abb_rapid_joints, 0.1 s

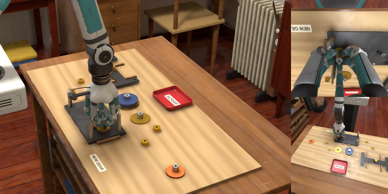R joints 0 34 132 -1 14 -35, 425 -3 828, 0 0 -100, 81 58 0, 29, tips 0 -22 147, 21 -7 147, 13 18 146, -13 18 147, -21 -7 147. Torso joints 724. Base. Camera -70 -1248 1748, 39 75 -53, 89 -46 1
MoveAbsJ [0.5,33.7,132.3,-0.9,14.0,-35.3], vmax, fine, tool0;
g_MoveTo 28.5;
Set_thumb [0.0,-22.3,146.6];
Set_index [20.9,-6.8,146.7];
Set_middle [12.8,18.3,146.4];
Set_ring [-12.9,18.0,146.7];
Set_little [-20.8,-6.9,146.5];
Set_torso [724.2];
Set_base [0.0,0.0,0.0];

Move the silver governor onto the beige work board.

MoveAbsJ [0.6,33.7,132.3,-0.9,14.0,-35.3], vmax, fine, tool0;
g_MoveTo 27.7;
Set_thumb [0.0,-20.4,146.6];
Set_index [19.1,-6.4,146.8];
Set_middle [11.9,16.9,146.5];
Set_ring [-11.9,16.7,146.7];
Set_little [-19.5,-6.5,146.6];
Set_base [-0.1,-0.1,0.0];
